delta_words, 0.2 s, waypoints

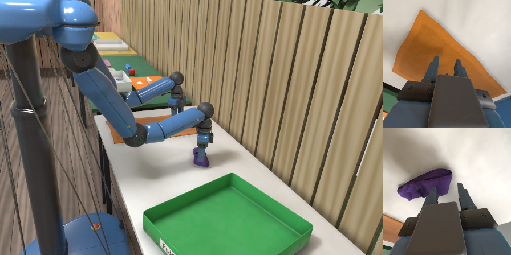R 91 722 1225, -1 100 -1, -4 -1 -100, 50. L -30 685 1551, 7 100 2, -60 6 -80, 40. Base. Camera 1557, 3 43 90, 100 -7 0

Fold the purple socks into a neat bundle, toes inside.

R right 2 down 26 tipaway 0 L right 0 B500500500
